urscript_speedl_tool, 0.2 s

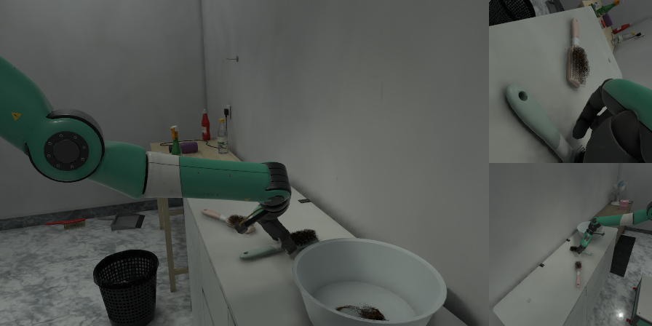R 87 459 835, 44 88 17, -36 0 93, 21, tips 24 29 133, 25 87 135, 9 54 92. Camera 477, -1 28 96, 100 3 0

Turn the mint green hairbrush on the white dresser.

speedl(in_tool([0.023, 0.002, 0.043, 0.00, 0.00, 0.00]), a=5)
rq_move(211)
set_thumb([0.000, 0.000, 0.000])
set_index([0.000, 0.000, 0.000])
set_middle([0.000, 0.000, 0.000])
